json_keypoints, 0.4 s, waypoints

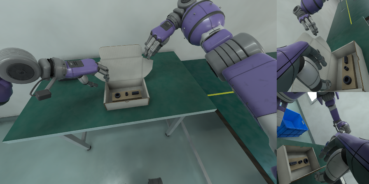R 588 -136 215, 7 43 -90, -65 70 28, 35, tips 15 22 124, 24 72 125, 6 72 125, -10 41 66. L 501 98 162, 29 -21 -93, -37 87 -31, 35, tips 15 -22 124, 24 -72 125, 6 -72 125, -10 -40 66. Base. Camera 176 -12 458, 63 -10 -77, -16 -99 0
{"right": {"points": [580.0, -187.1, 322.8, 606.4, -154.9, 206.9, 570.5, -116.4, 222.5], "thumb": [15.3, 21.9, 124.3], "index": [24.0, 71.8, 125.3], "middle": [6.2, 71.9, 125.5], "ring": [-9.9, 40.5, 65.5]}, "left": {"points": [466.3, 123.8, 273.8, 490.7, 122.4, 153.1, 511.1, 74.2, 170.3], "thumb": [14.9, -22.0, 124.2], "index": [23.8, -72.3, 125.1], "middle": [6.2, -71.8, 125.1], "ring": [-9.9, -40.4, 65.8]}, "base": [0.0, 0.0, 0.000]}

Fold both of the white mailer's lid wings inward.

{"right": {"points": [581.8, -186.3, 323.0, 608.2, -155.4, 206.8, 571.0, -117.0, 221.8], "thumb": [15.4, 21.8, 124.3], "middle": [6.2, 72.5, 125.4], "ring": [-9.9, 40.7, 64.8]}, "left": {"points": [508.6, 168.7, 311.4, 542.1, 156.4, 193.6, 534.6, 104.3, 209.8], "thumb": [14.9, -21.4, 124.3], "index": [23.9, -72.5, 125.0], "middle": [6.1, -72.4, 124.8], "ring": [-9.9, -40.4, 65.9]}}
